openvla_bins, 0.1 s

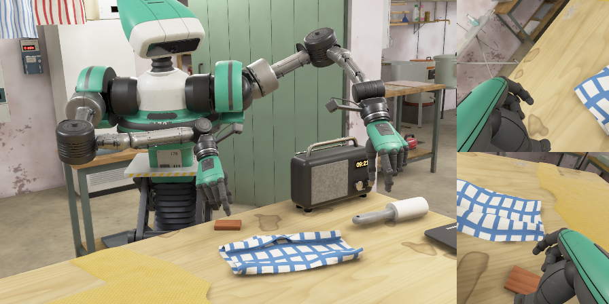R 1 140 1247, 37 91 20, -9 25 -96, 45, tips 15 6 125, 15 89 125, 6 43 74, -10 40 66, -22 39 60. L 353 67 1103, 4 96 26, -19 -25 95, 39, tips 15 -10 125, 15 -84 125, 6 -43 74, -10 -40 66, -21 -39 60. Camera 1396, -4 -97 -25

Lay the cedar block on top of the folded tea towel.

128 128 128 128 129 127 121 128 128 128 128 128 128 128 128 128 128 128 128 128 128 128 128 128 128 128 128 128 104 128 128 128 128 128 128 128 128 128 128 128 128 128 128 128
